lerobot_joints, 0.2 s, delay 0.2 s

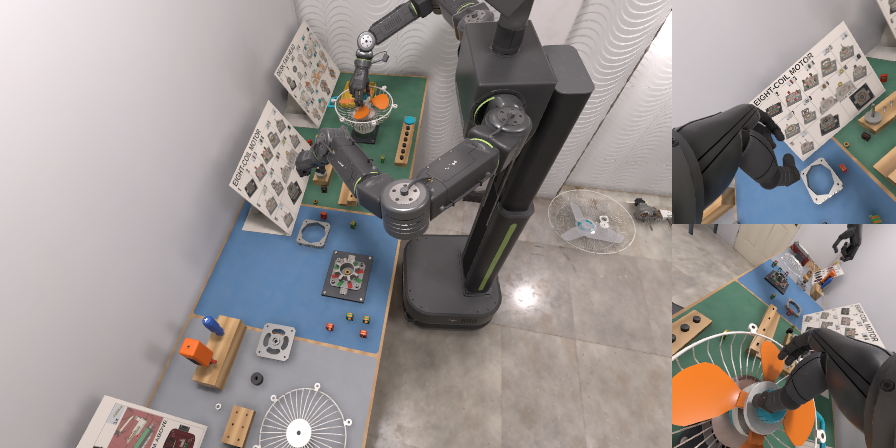R joints 71 82 -95 101 121 -49 -72, 414 -348 201, -1 0 -100, 30 95 0, 54, tips 23 0 104, 20 67 105, 6 67 105, -8 33 55, -18 33 50. L joints 93 50 -101 111 61 -53 61, 541 124 312, -3 -14 -99, -97 25 -1, 12, tips 14 -22 90, 15 -56 92, 5 -37 62, -8 -34 55, -18 -34 49. Torso joints 861. Base. Camera 338 869 1127, 12 -56 -82, -99 -8 -9
{"right_j1.pos": 71.1, "right_j2.pos": 81.7, "right_j3.pos": -95.2, "right_j4.pos": 100.9, "right_j5.pos": 120.5, "right_j6.pos": -49.4, "right_j7.pos": -72.3, "right_grip.pos": 67, "right_thumb_x.pos": 22.8, "right_thumb_y.pos": 0.1, "right_thumb_z.pos": 103.9, "right_index_x.pos": 20.1, "right_index_y.pos": 66.9, "right_index_z.pos": 105.2, "right_middle_x.pos": 5.8, "right_middle_y.pos": 67.1, "right_middle_z.pos": 104.8, "right_ring_x.pos": -8.4, "right_ring_y.pos": 33.5, "right_ring_z.pos": 55.3, "right_little_x.pos": -17.7, "right_little_y.pos": 33.0, "right_little_z.pos": 49.8, "left_j1.pos": 92.9, "left_j2.pos": 49.5, "left_j3.pos": -100.6, "left_j4.pos": 110.8, "left_j5.pos": 61.4, "left_j6.pos": -52.6, "left_j7.pos": 60.7, "left_grip.pos": 15, "left_thumb_x.pos": 14.1, "left_thumb_y.pos": -22.1, "left_thumb_z.pos": 90.3, "left_index_x.pos": 14.6, "left_index_y.pos": -56.0, "left_index_z.pos": 91.6, "left_middle_x.pos": 5.5, "left_middle_y.pos": -36.7, "left_middle_z.pos": 61.9, "left_ring_x.pos": -8.5, "left_ring_y.pos": -33.7, "left_ring_z.pos": 55.4, "left_little_x.pos": -18.4, "left_little_y.pos": -33.7, "left_little_z.pos": 49.1, "t1.pos": 861.3, "forward.pos": 0.0, "left.pos": 0.0, "turn_left.pos": 0.0}

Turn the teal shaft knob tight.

{"right_j1.pos": 70.8, "right_j2.pos": 79.0, "right_j3.pos": -93.9, "right_j4.pos": 94.1, "right_j5.pos": 123.5, "right_j6.pos": -52.3, "right_j7.pos": -76.6, "right_grip.pos": 41, "right_thumb_x.pos": 10.5, "right_thumb_y.pos": 22.6, "right_thumb_z.pos": 103.3, "right_index_x.pos": 19.9, "right_index_y.pos": 67.6, "right_index_z.pos": 105.2, "right_middle_x.pos": 5.8, "right_middle_y.pos": 67.0, "right_middle_z.pos": 104.8, "right_ring_x.pos": -8.4, "right_ring_y.pos": 33.2, "right_ring_z.pos": 55.4, "right_little_x.pos": -17.4, "right_little_y.pos": 33.0, "right_little_z.pos": 49.9, "left_j1.pos": 92.8, "left_j2.pos": 49.1, "left_j3.pos": -100.6, "left_j4.pos": 109.9, "left_j5.pos": 61.8, "left_j6.pos": -52.4, "left_j7.pos": 60.2, "left_grip.pos": 14, "left_thumb_x.pos": 14.0, "left_thumb_y.pos": -22.2, "left_thumb_z.pos": 90.3, "left_index_x.pos": 14.8, "left_index_y.pos": -56.2, "left_index_z.pos": 91.4, "left_middle_x.pos": 5.5, "left_middle_y.pos": -36.8, "left_middle_z.pos": 62.0, "left_ring_x.pos": -8.5, "left_ring_y.pos": -33.8, "left_ring_z.pos": 55.6, "left_little_x.pos": -18.1, "left_little_y.pos": -33.9, "left_little_z.pos": 48.6, "t1.pos": 861.2, "forward.pos": -0.1, "left.pos": 0.0, "turn_left.pos": 0.0}
